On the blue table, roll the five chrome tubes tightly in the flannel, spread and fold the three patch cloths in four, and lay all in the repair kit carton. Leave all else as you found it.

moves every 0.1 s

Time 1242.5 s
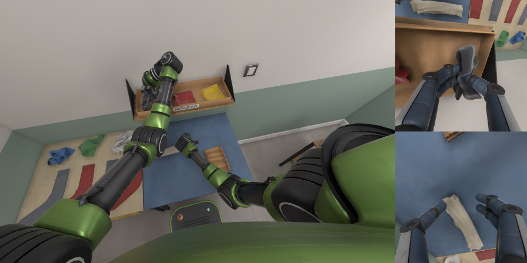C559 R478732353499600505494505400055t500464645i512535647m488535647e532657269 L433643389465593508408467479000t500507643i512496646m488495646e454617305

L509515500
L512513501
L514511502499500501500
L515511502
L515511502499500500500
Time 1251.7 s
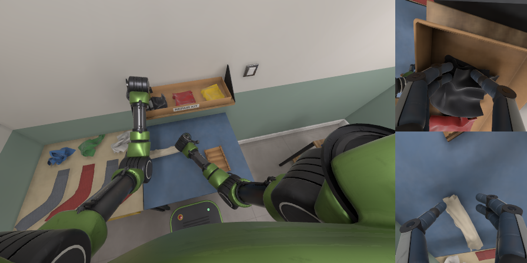C559 R478732354499600505494505400055t500464645i512535647m488535647e533657269 L427660386497600507464493593039t500530646i512474646m488473646e438640286

L499502501i500474500m500475499
L499502501499500500500i500477499m500478499
L500502501499500500500i500483499m500484499
L499502501499500500500
L499502501t500499500i500495501m500496501
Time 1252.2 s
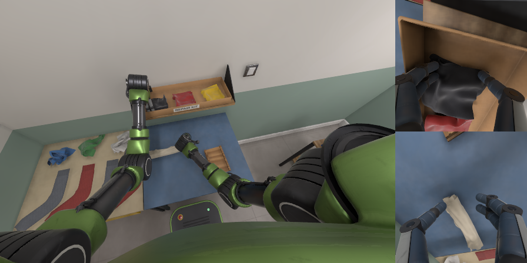C559 R478732354499600505494505400055t500464645i512535647m488535647e533657269 L427660387498600505464495593073t500541646i512452645m488450645e437638288

L499501501499500500500t500492499i500509501m500509501
L499501501t500484497i500518500m500518500
L499501502499500499500t500476495i500525499m500525499
L498501503i500521498m500520498
Lt500490498i500513499m500513499
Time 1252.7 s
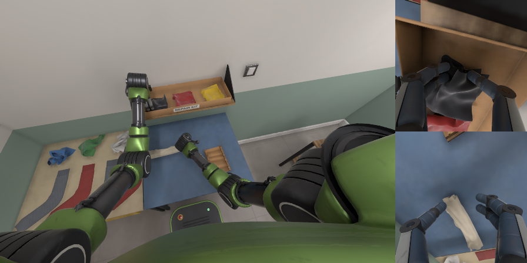C559 R478732354499600505494505400055t500464645i512535647m488535647e532657270 L426661388499600503464497593028t500518641i512473644m488472645e437636290

L499500501500500500500t500497501i500507500m500507500
Lt500501502i500503501m500503501
Lt500502502i500501501m500501501
Lt500502502i500500501
Lt500502502m500500501
Li500499501
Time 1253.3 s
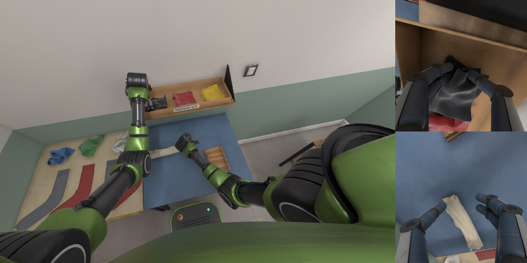C559 R478731354499600505494505400055t500464645i512535647m488535647e533657269 L426661389499600503464497593026t500519644i512477645m488476646e437636290

Lt500501501
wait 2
L501498499
L500494500
L500489500501499500500
L499483500502499500500
L498479499503498500500
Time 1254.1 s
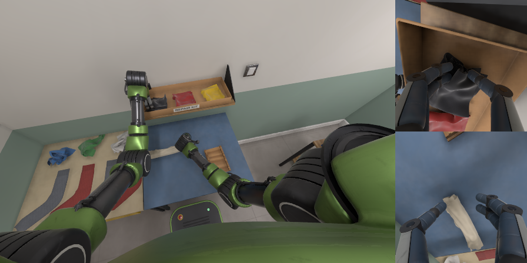C559 R478732354499600505494505400055t500464645i512535647m488535647e533657269 L426658389499600503463497593027t500520645i512477646m488475646e437635290

L497476498503498501500
L495476497503497501500
L493477496503497501500
L492478496503497500500t500509500i500495500m500496500
L491480496503497500500t500518500i500487500m500488500
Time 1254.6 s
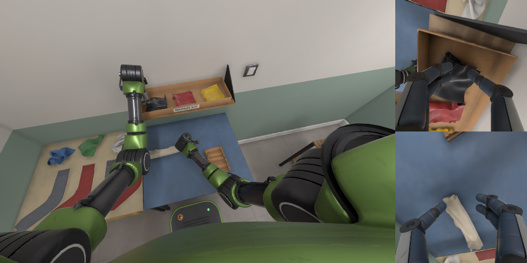C559 R478732354499600505494505400055t500464645i512535647m488535647e533657269 L423649388498600508460492591027t500520645i512476646m488475646e436634291

L492483496t500519500i500484500m500485500
L494487496
L497492497501499500500
hold
hold
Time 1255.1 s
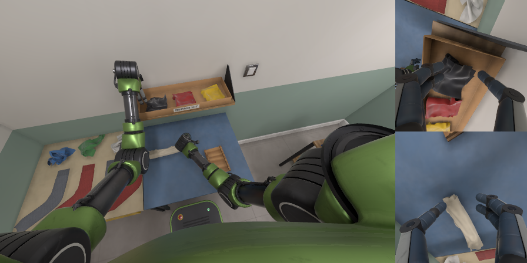C559 R478732354499600505494505400055t500464645i512535647m488535647e533657269 L421643387498599510458490590062t500540645i512460646m488461646e435634292

L500499499
hold
Lt500497500i500502500m500502500
L501499499500498500500t500489500i500511500m500511500
L502499500501494500500t500488500i500512500m500512500
L504499501501489500500t500488500i500512500m500512500
L506500502501485500500t500499500i500501500m500501500
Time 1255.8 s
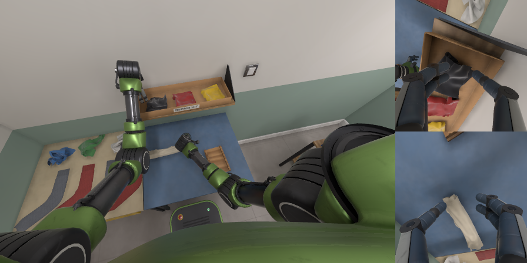C559 R478732354499600505494505400055t500464645i512535647m488535647e533657269 L421643388498599511452489587041t500529645i512471646m488471646e436634292

L507500502501482499500t500490498i500507499m500507499
L507499503502479499500t500496500i500504500m500504500
L507499503502478499500
L507499503502478499500t500498500m500502500
L507500503502478499500t500488496i500509498m500509498
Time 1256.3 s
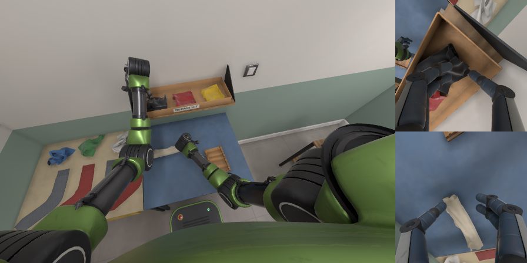C559 R478732354499600505494505400055t500464645i512535647m488535647e533657269 L424643390496599512426489566029t500523645i512476646m488476646e439631295

L506500503502477499500t500499500i500501500m500501500
L507500503502477499500t500503502
L507500503502478499500
L507500503502478499500t500504501m500498501
L507501504502478499500
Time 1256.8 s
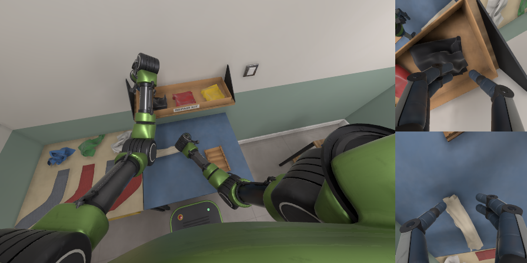C559 R478732353499600505494505400055t500464645i512535647m488535647e533657269 L427644392493599513408489537029t500523646i512477646m488477646e443627298

L508503504502478498500
L508504505502478498500
L507505504502477498500
L507505504502477499500
L506506503502478499500
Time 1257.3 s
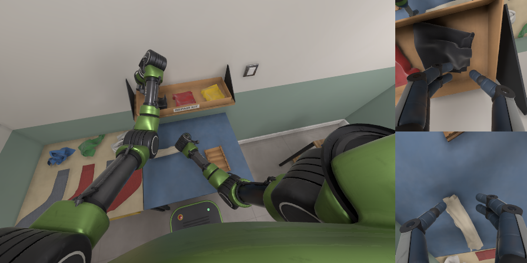C559 R478732353499600505494505400055t500464645i512535647m488535647e533657269 L429646394491599514401490506030t500524645i512477646m488477647e446620303

L504506502502478498500
L502510502501482496500
L500515501499488493500
L499517500498494491500
L498516499498496491500
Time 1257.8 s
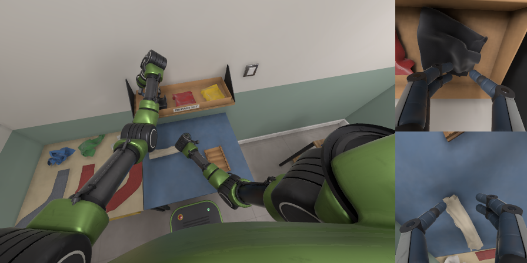C559 R478732353499600505494505400055t500464645i512535647m488535647e532657269 L430652395496599511402499482030t500524645i512477646m488477647e445615307

L499515499498498493500
L499514499499498494500
L500513499499498495500
L500513499499498495500
L500510499499499496500
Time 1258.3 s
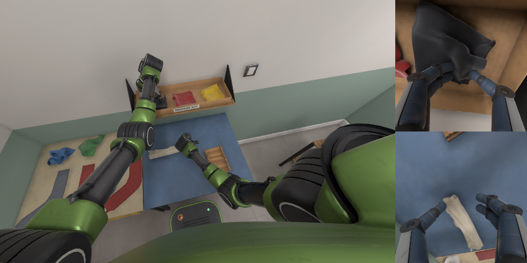C559 R478731353499600505494505400055t500464645i512535647m488535647e533657269 L430658395505599509403507478030t500524645i512477646m488477647e443614308

L500508499499499497500
L500504498500500498500
L500502498
hold
hold
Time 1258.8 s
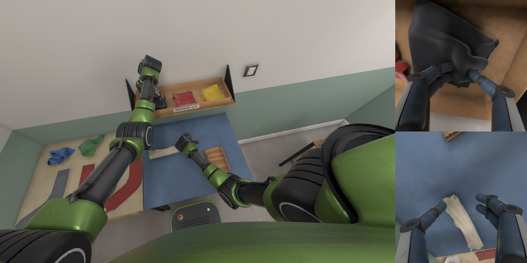C559 R478732353499600505494505400055t500464645i512535647m488535647e533657269 L430660396507599509403509478030t500524645i512477646m488477647e442613308

Li500485500m500486500
Li500480502m500480502
Li500480502m500480502
Li500480500m500479500
Li500480498m500479498
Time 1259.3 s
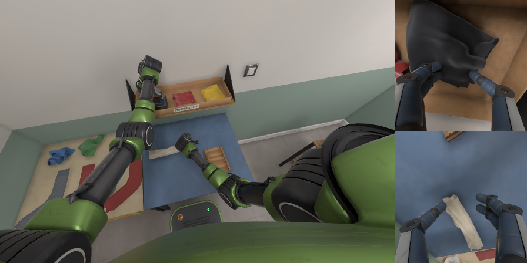C559 R478732353499600505494505400055t500464645i512535647m488535647e533657269 L430660396507599509403509478050t500524645i512456648m488456649e442613308

Li500483499
hold
hold
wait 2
Li500494500m500496501
hold
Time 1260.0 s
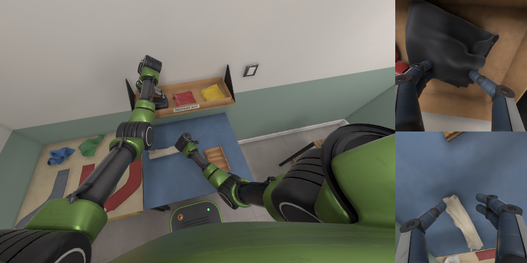C559 R478732353499600505494505400055t500464645i512535647m488535647e533657269 L430660396507599509403509478069t500523645i512437647m488438647e442613308

Li500494500m500496500
Li500494500m500494500
Li500494500m500494500
Li500494499m500494499
Li500493498m500494499
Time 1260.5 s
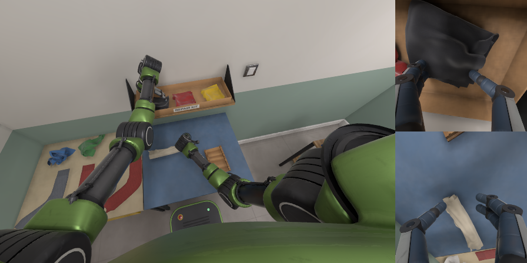C559 R478732353499600505494505400055t500464645i512535647m488535647e533657269 L430660396507599509403509478077t500523645i512428647m488430647e442613308

Li500494498m500493498
hold
Lm500496499
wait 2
L500497498500500501500
L500493498501500503500
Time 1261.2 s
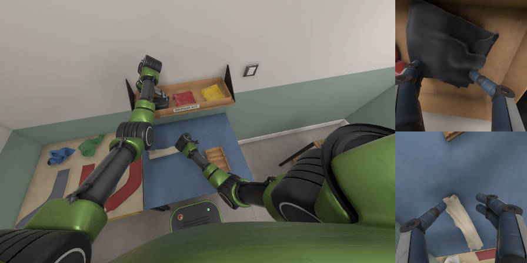C559 R478732353499600505494505400055t500464645i512535647m488535647e533657269 L430660396507599509403509478083t500523645i512423645m488422645e442613308

L501487498502501505500
L502483498502501507500
L502479497503502509500
L502479497503503509500
L501481496502509508500
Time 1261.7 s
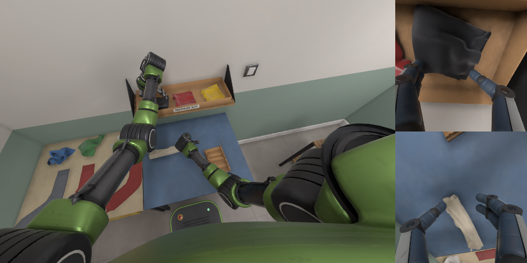C559 R478731353499600505494505400055t500464645i512535647m488535647e533657269 L431653395496599512402499481084t500524645i512423645m488422645e445615307

L500485496500515505500
L500488495499520504500
L499488494498521503500
L500489493498522503500
L499488493499522503500
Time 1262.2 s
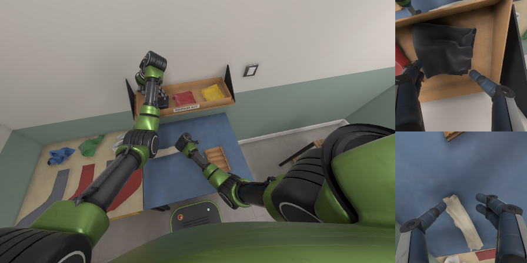C559 R478732353499600505494505400055t500464645i512535647m488535647e533657269 L430647394494599512401493508084t500524645i512423645m488422645e446621303

L499489492499521503500
L499490492499519503500
L500492493499515502500
L500494495500512502500
L500497496500507501500
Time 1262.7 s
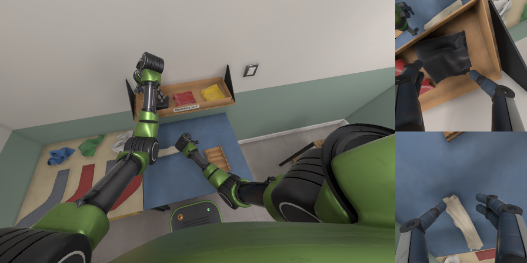C559 R478732354499600505494505400055t500464645i512535647m488535647e533657269 L430644391493599513407489534084t500524645i512423645m488422645e445626299

L500498498
hold
hold
hold
L500499497500502500500i500507501m500508501
L500500496500505500500i500515501m500516501
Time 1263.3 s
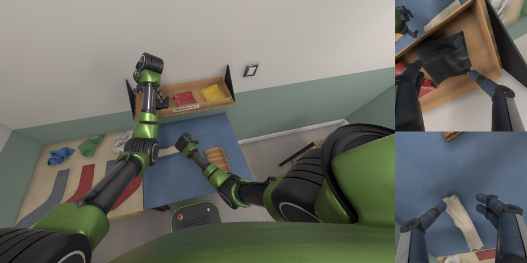C559 R478732353499600505494505400055t500464645i512535647m488535647e533657269 L430643391493599513408489538082t500524645i512424645m488424646e445627298

L499501494499509500500i500515501
L499501493499513501500i500513500m500513500
L499501492499515501500i500512500m500512500
L499502492499517501500i500512500m500513500
L499502492498518501500i500513500m500513500
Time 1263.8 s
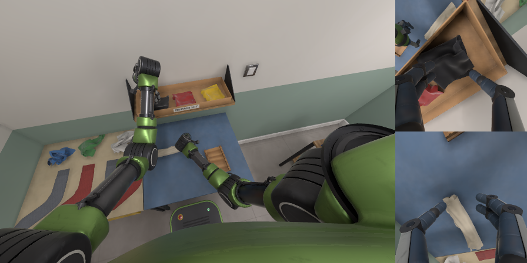C559 R478732353499600505494505400055t500464645i512535647m488535647e533657269 L430644389495599513415489552062t500524645i512444646m488445646e443631295

L499502493498518501500i500513500m500513500
L500502494498518501500i500512500m500513500
L500503494499518500500i500512500m500512500
L500503495499518500500i500512500m500512500
L500504495499517501500i500512500m500512500
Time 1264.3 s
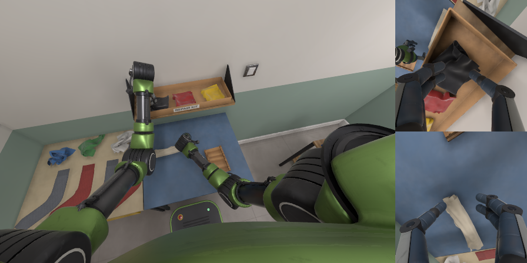C559 R478732354499600505494505400055t500464645i512535647m488535647e533657269 L430646386497599511435490575042t500524645i512464646m488465646e441635291

L500505496498516501500i500512500m500512500
L500506496497515500500t500497500i500501500m500501500
L500508497496514500500t500489496i500506498m500506498
L501510497496512500500t500499500i500501500m500501500
L501511498496510500500t500495498i500507499m500507499
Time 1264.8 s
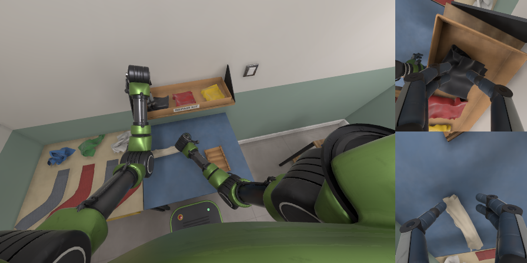C559 R478732354499600505494505400055t500464645i512535647m488535647e533657269 L430648385498600507452493587027t500518644i512473646m488474646e439636290

L501511498497509500500t500507502i500501501m500501501
L500508498498506500500i500502501m500502501
Lm500500501
hold
hold
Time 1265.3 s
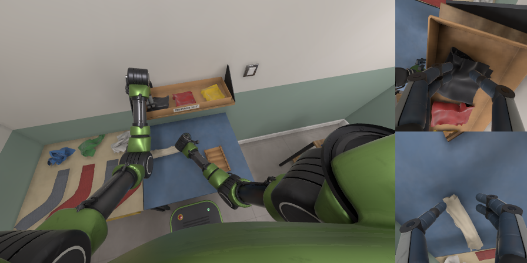C559 R478731354499600505494505400055t500464645i512535647m488535647e533657269 L430652385499600504461496592030t500524645i512477647m488477647e439636289

L501504499
L501509499
L501512498
L500513498
L500512498
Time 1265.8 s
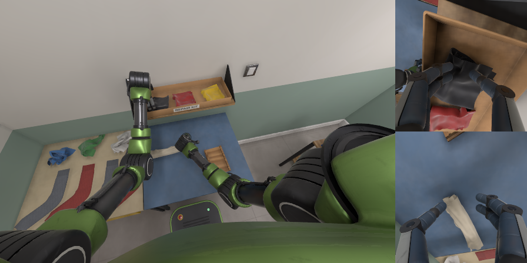C559 R478732354499600505494505400055t500464645i512535647m488535647e533657269 L430657385499600504461496592030t500524645i512477647m488477647e439638288

L500512498
L501509499
L501507499
hold
hold
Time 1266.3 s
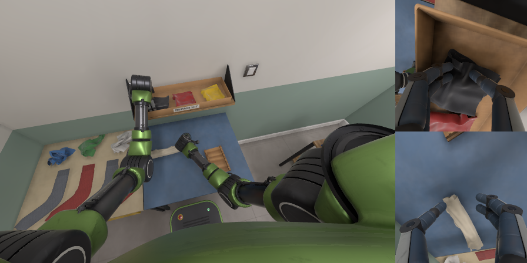C559 R478732354499600505494505400055t500464645i512535647m488535647e533657269 L430660385499600504461496592030t500524645i512477647m488477647e439639286

hold
hold
Lt500511500
Lt500520500
hold
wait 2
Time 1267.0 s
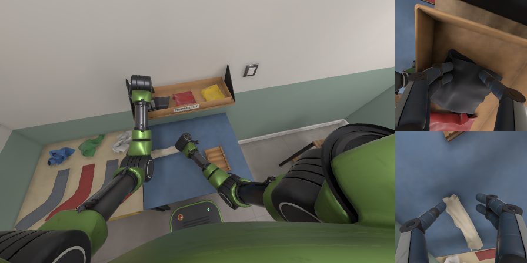C559 R478732354499600505494505400055t500464645i512535647m488535647e533657269 L430660385499600504461496592048t500542645i512477647m488477647e439639286

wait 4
L500496499
L500492499
L500486500501500500500
L500482500
L499478500502500500500
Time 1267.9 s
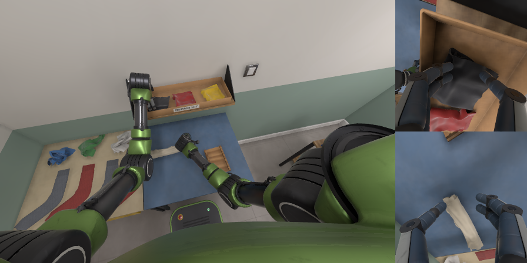C559 R478732354499600505494505400055t500464645i512535647m488535647e533657269 L430657385499600504461496592049t500544645i512477647m488477647e439638287

L498476499502500500500
L495476498503500500500
L492476498503500501500
L489479497503500501500
L489481497
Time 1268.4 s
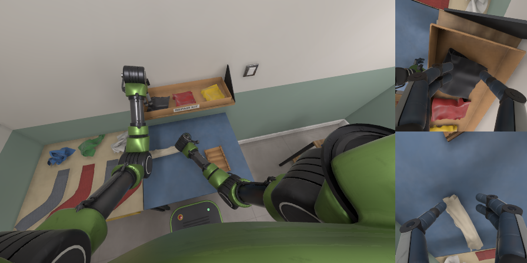C559 R478732354499600505494505400055t500464645i512535647m488535647e533657269 L428648385498600508461492592049t500544645i512477647m488477647e438636289

L490486497502500500500
L492489498
L495494498
hold
hold
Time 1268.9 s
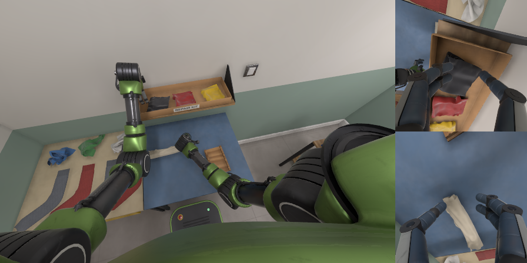C559 R478732354499600505494505400055t500464645i512535647m488535647e533657269 L424643384498599510461490592049t500544645i512477647m488477647e436636290

hold
L505498500500497500500t500491500
L510498502501494500500t500488500
L518498505501490499500t500488500
L523498507501486499500t500488500
L528497509501483498500t500498499i500502499m500502499
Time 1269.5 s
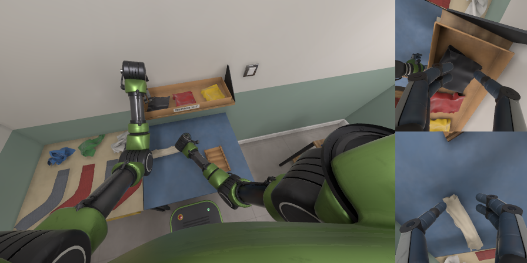C559 R478732354499600505494505400055t500464645i512535647m488535647e533657269 L429642386498599511451490587037t500531645i512477647m488477647e439634291

L530497510501481498500t500490497i500509497m500509497
L532498510501481498500t500495500i500499500m500499500
L532498509501480498500t500492499i500504499m500504499
L531499508501480498500t500501502i500495502m500495502
L531499507501480498500t500501501i500497501m500497501
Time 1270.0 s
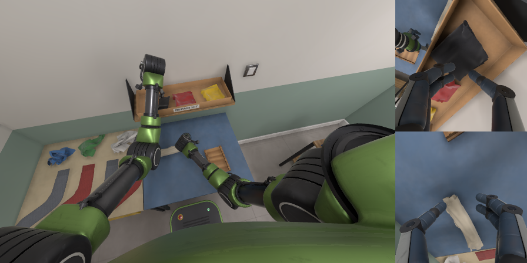C559 R478732353499600505494505400055t500464645i512535647m488535647e532657269 L441642390498599511430491571025t500523644i512481646m488481646e448629296

L532500507501481498500
L532500507502482499500
L533501507501483499500
L533502506501484498500
L533503506501485498500
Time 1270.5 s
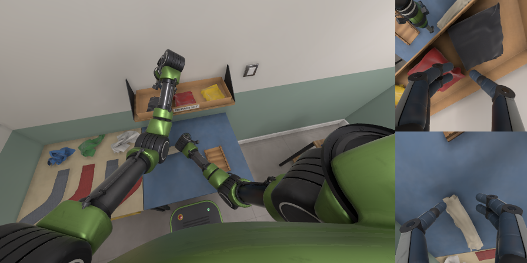C559 R478732353499600505494505400055t500464645i512535647m488535647e532657269 L456642394497599512412492546030t500524645i512477647m488477647e456621301

L532506506501485498500
L533508506501484498500
L531509506501483498500
L525511504501482498500
L517513503500483498500
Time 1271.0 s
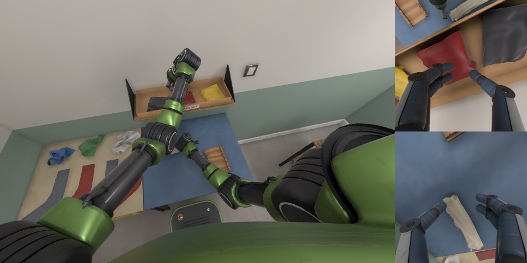C559 R478732353499600505494505400055t500464645i512535647m488535647e532657269 L470646398497599513403494523030t500524645i512477647m488477647e464611306

L509517501498486499500
L503519501496491499500
L500518500496495499500
L499515500497497500500
L499513499
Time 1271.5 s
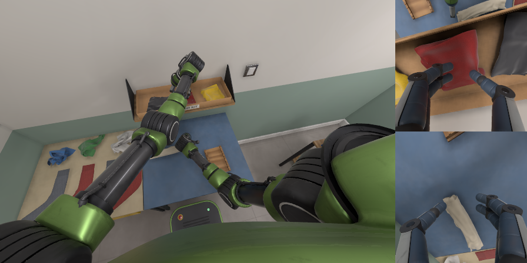C559 R478732353499600505494505400055t500464645i512535647m488535647e532657269 L472654399496600508401495509030t500524645i512477647m488477647e466602310

L499512498499499500500
L498511497
L497510497
L497509497
L497506497
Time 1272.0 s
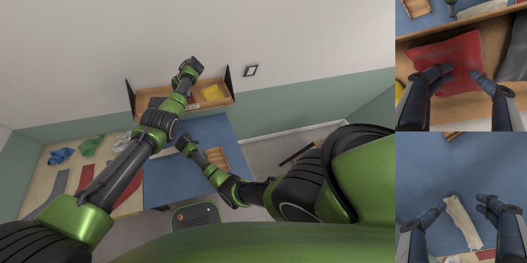C559 R477731353499600505494505400055t500464645i512535647m488535647e532657269 L471659399496600507400495508030t500524645i512477647m488477647e466600310

hold
hold
hold
Lt500513500
hold
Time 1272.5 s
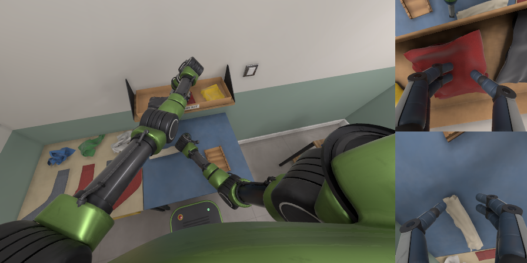C559 R477732354499600505494505400055t500464645i512535647m488535647e532657269 L471660399496600507400496508034t500529645i512478646m488477647e465601310

hold
hold
hold
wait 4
L499497498501501500500
L499493498502501500500
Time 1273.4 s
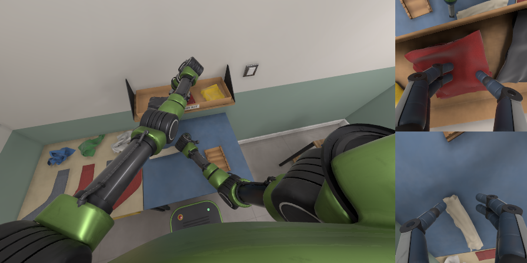C559 R477732354499600505494505400055t500464645i512535647m488535647e532657269 L471660399496600507400496508041t500536645i512478646m488477647e465601310

L499487497503501500500
L499481496503502499500
L499478495503504500500
L498477494503508500500
L494478493502512501500
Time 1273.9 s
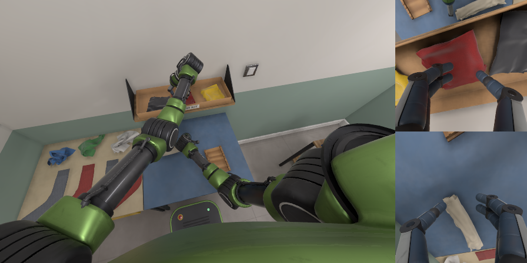C559 R478731353499600505494505400055t500464645i512535647m488535647e532657269 L471653398497599512401496513042t500537645i512477647m488477647e465609307

L490480492501515502500
L485482491500515503500
L483484490500514502500
L482485489500513502500
L482487489500512502500
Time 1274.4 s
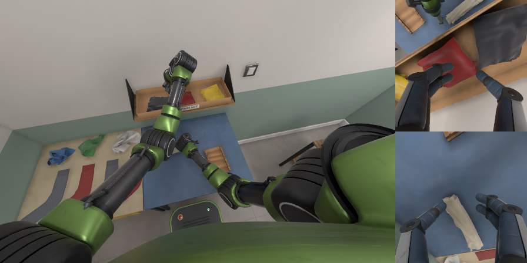C559 R478732353499600505494505400055t500464645i512535647m488535647e532657269 L465644394497599513407493536042t500537645i512477647m488477647e461618302

L482487489500511502500
L483489490500510501500
L486491492500508501500
L490493494500506501500
hold
